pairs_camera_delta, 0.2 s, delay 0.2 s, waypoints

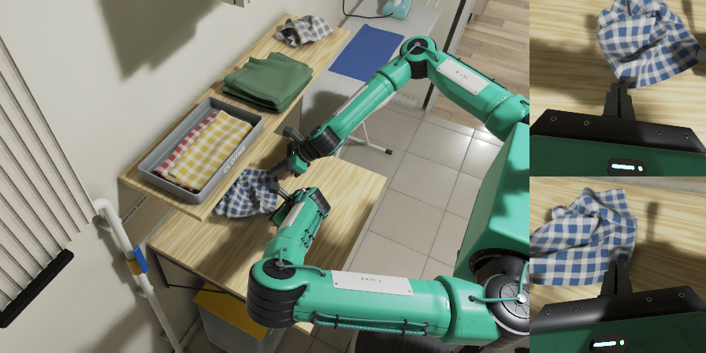R 35 -17 1381, -68 43 59, 7 -77 64, 2. L 19 118 1258, -49 22 84, 60 -61 51, 2. Base. Camera 1110, -1 -64 -77

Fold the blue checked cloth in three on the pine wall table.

R: position x=+18 y=+4 z=-20 rotation rx=+0.0 ry=+1.3 rz=+0.8 grip=-2 | L: position x=+2 y=+2 z=-18 rotation rx=+0.0 ry=+2.4 rz=+2.8 grip=-2 | base forward=+0 left=+0 turn_left=+0.0
